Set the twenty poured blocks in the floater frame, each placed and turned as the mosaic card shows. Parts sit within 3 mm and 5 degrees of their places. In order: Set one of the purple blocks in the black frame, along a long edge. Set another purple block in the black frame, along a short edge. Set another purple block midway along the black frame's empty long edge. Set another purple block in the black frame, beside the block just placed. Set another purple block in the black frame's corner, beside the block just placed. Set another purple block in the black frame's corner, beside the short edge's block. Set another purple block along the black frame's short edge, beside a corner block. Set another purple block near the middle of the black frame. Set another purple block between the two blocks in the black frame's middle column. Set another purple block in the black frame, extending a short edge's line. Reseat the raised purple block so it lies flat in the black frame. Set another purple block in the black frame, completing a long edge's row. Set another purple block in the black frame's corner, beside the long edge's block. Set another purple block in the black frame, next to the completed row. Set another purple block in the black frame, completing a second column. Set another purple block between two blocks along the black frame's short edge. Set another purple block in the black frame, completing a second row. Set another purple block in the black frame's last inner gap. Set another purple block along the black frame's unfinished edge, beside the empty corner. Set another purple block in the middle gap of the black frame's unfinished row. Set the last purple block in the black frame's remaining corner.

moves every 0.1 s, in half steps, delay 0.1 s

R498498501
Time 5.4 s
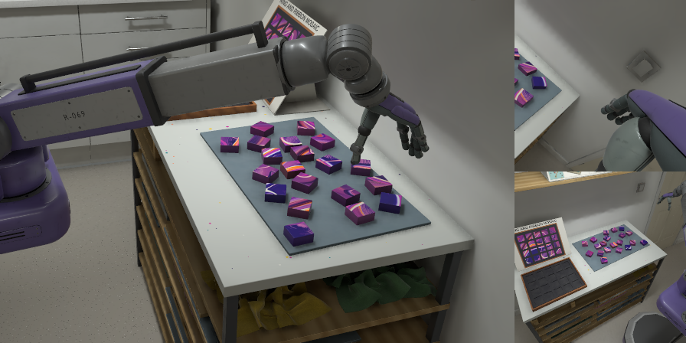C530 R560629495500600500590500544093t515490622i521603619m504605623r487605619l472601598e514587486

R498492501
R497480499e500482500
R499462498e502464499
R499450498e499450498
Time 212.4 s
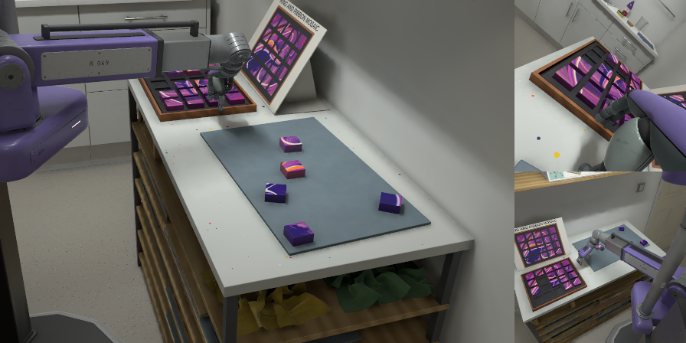C530 R482687666500600501466499594060t515510622i524585623m506585623r491531579l482532571e474635628

R582500388
R582500388
R585500386
R584498387
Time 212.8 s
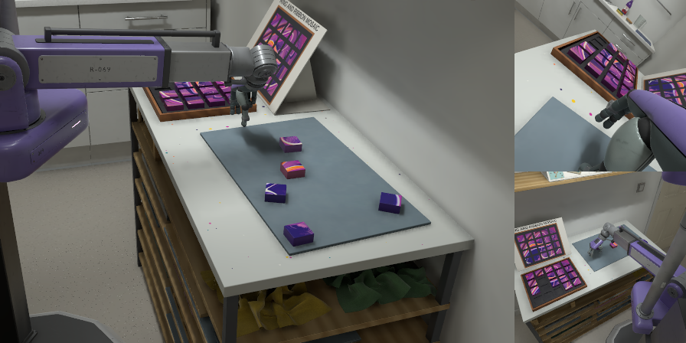C530 R499687644500600501466499594060t515510622i524585623m506585623r491531579l482532571e489635609

R584498387
R581500391
R583502390
R575506396
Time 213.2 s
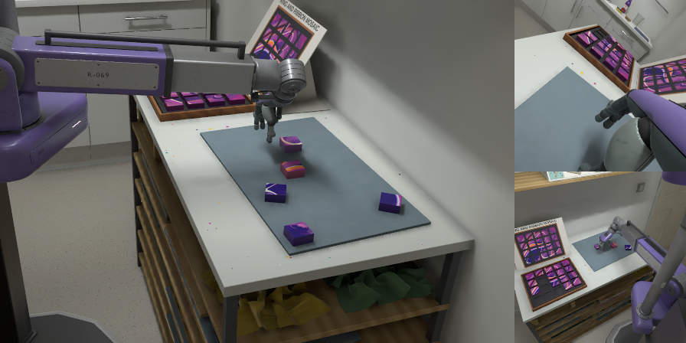C530 R516688622500600501466499594060t515510622i524585623m506585623r491531579l482532571e504635591

R568512405
R556516423
R543518442
R528516459
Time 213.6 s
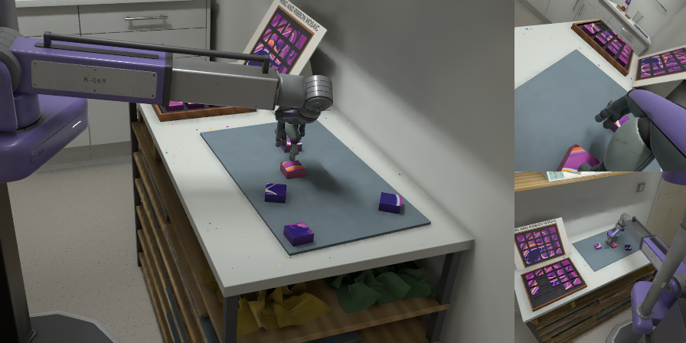C530 R529691606500600501466499594060t515510622i524585623m506585623r491531579l482532571e516638578

R514514476
R505510488
hold
hold
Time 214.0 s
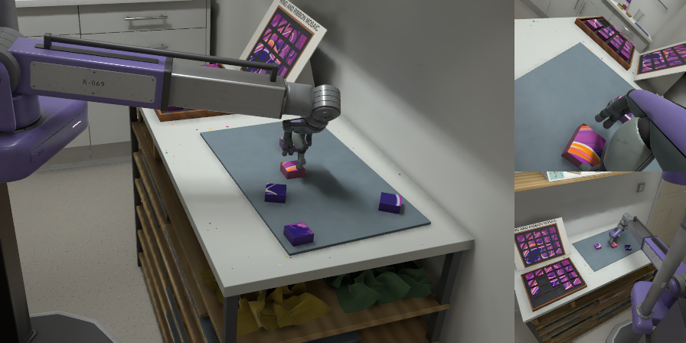C530 R531694603500600500466500594060t515510622i524585623m506585623r491531579l482532571e519640575

hold
R498520501t500504500i500496500m500497500
R498538501t500505500i500494500m500495500
R497532499t500505500m500495500
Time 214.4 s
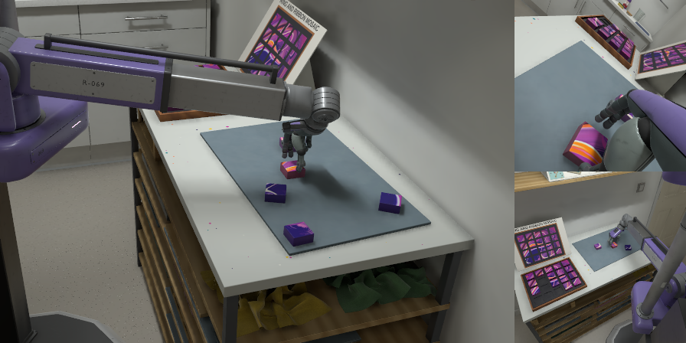C530 R531697603500600500466500594055t515513622i524582623m506583623r491531579l482532571e519644576

R497512499i500495500m500495500
R497498499500502500500i500495500m500495500
Ri500495500m500495500
R499498498500500500500t500497500i499500500m500498500
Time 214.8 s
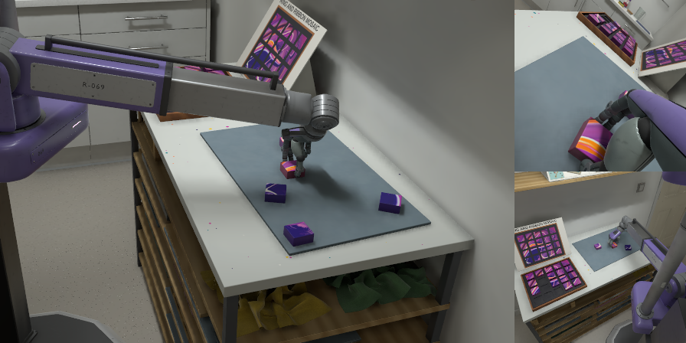C530 R531699603500600500466500594048t515514622i524577623m506577623r491531579l482532571e519645576

R499498498t500508499i499497500m500497500r500500498l501500499
Rt501518496i499493499m500494498r500499496l502499497
Rt502525494i499489498m500490497l502499496
Rt502522495i499489499r500499496l502499496
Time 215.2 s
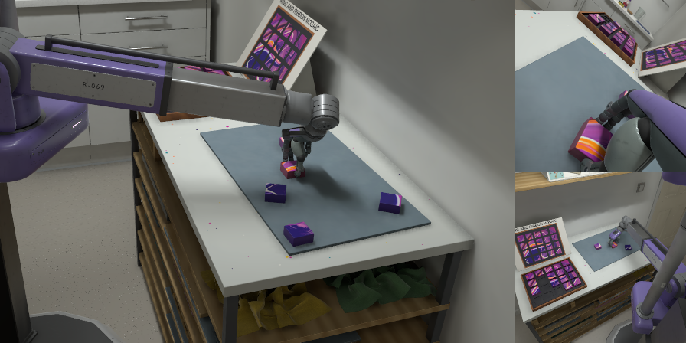C530 R531699603500600500466500594045t515517622i524577623m506577623r491530576l483531568e519645576

Rt502522495i499486499m500487497r500499496l502499496
Rr500499496l501499496
R497490499i499486498r500499496l501499496
R498480497i499487498m499488497r500499496l501500496
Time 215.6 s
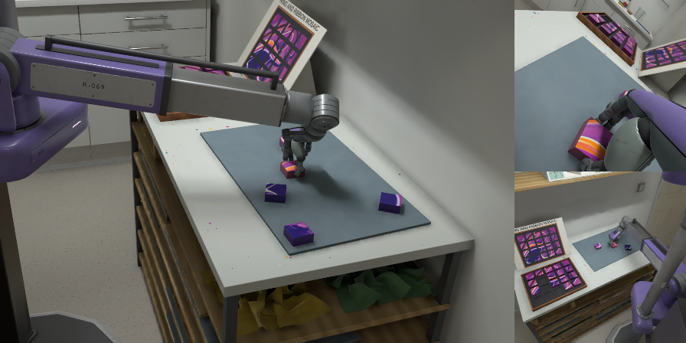C530 R531699603500600500466500594045t515516622i524576623m507576623r492529572l483530563e519645576

R498462497t502523494r500499496
R499442498r500499496l500500498
R497444499r500499496l500500498
R497468499
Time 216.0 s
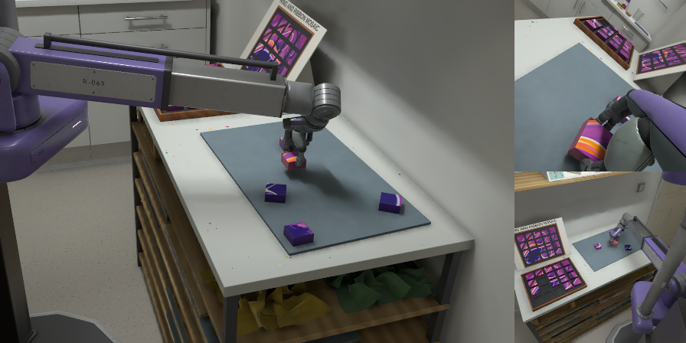C530 R531690603500600500466500594045t515516622i524576623m506576623r492528568l483530559e519637576

Rr500500496l500501499
hold
hold
R488490516500506500500
R479484537500512500500r500501497l501500500
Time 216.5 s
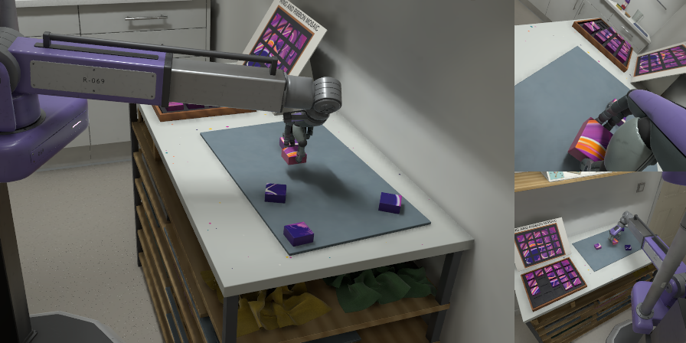C530 R530688604500600500467500595045t515516622i524576623m506576623r492528566l483531557e518636576

R464482571500522500500
R451484596500528500500
R441488615502534499500
R436492620502538499500
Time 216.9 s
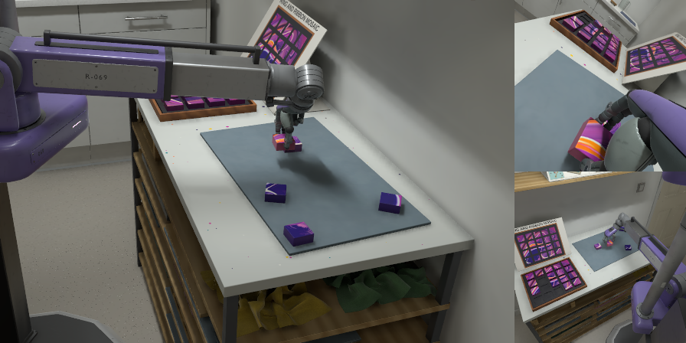C530 R522686622499600500485500599045t515516622i524576623m506576623r492529564l483531556e505633590

R437496625502540499500
R435498626502540499500
R435498626502538499500
R435496626502538499500
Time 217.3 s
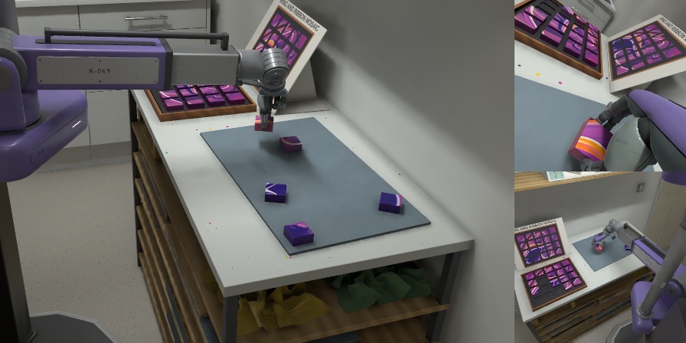C530 R509686647499600499513501599045t515516622i524576623m506576623r492529564l483531556e486633610

R437496625502538499500
R436498627502540499500
R434498628502540499500
R436498627502540499500
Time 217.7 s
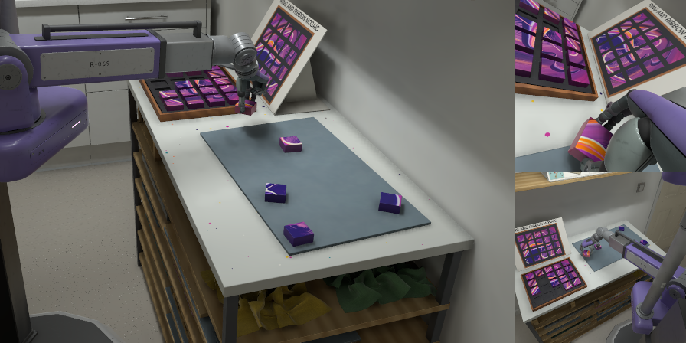C530 R496686672499600499539501592045t515516622i524576623m506576623r492529564l483531556e468633631

R436496627502538499500
R436496627501538497500
R436496627501538497500
R436498627502538499500
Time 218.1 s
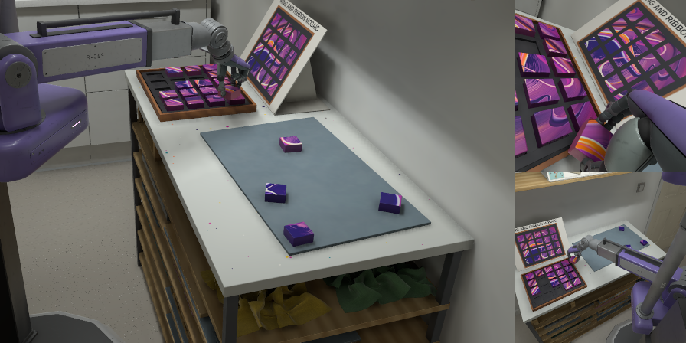C530 R483685698500600499562501578045t515516622i524576623m506576623r492529564l483531556e452633656

R436498627502540499500
R438498624502540499500
R439500621502538499500
R440502618503536501500
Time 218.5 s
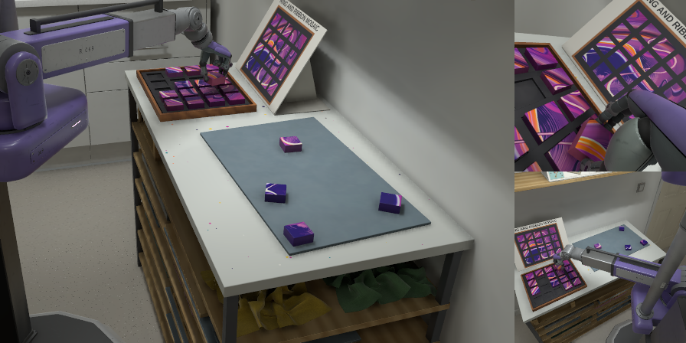C530 R470686724500600499581500558045t515516622i524576623m506576623r492529564l483531556e437633683

R446506608502532499500
R453510592502528499500
R463516573500522500500
R473518554501518502500
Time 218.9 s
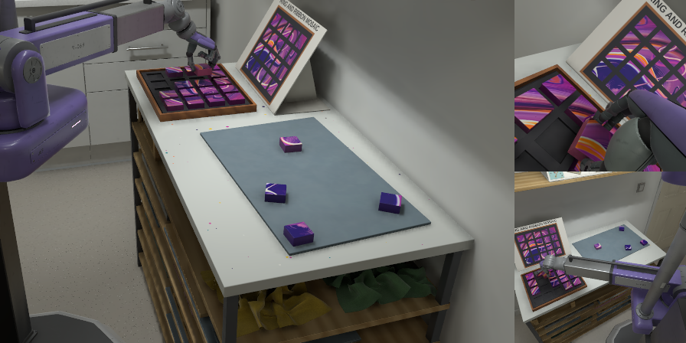C530 R460688743500600500591500541045t515516622i524576623m506576623r492529564l483531556e427635705

R482516533
R491514517502506499500
hold
hold
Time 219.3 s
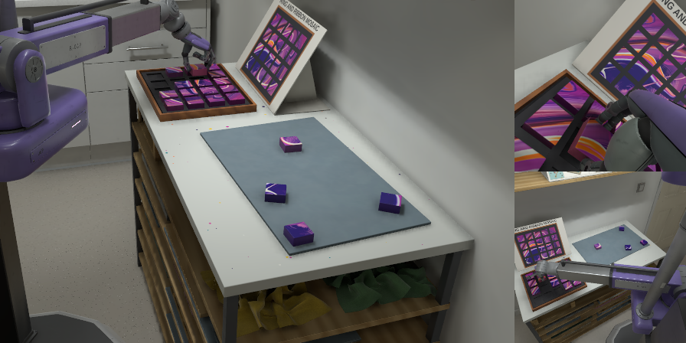C530 R458691749500600500594500535045t515516622i524576623m506576623r492529564l483531556e424638711

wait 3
R501500497
R503500496
hold
hold
